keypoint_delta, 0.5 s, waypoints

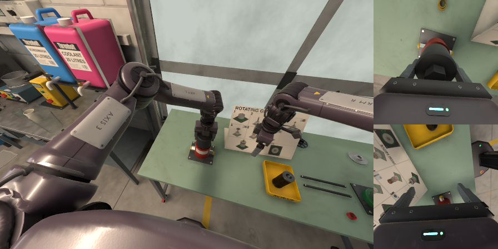R 334 508 330, 0 100 0, -51 0 -86, 110. L 99 580 420, 0 100 0, 99 0 -11, 85. Base. Camera 1611, 0 74 67, 100 0 0

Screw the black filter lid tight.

R500500500 L499500501424500422579500580 B500500500
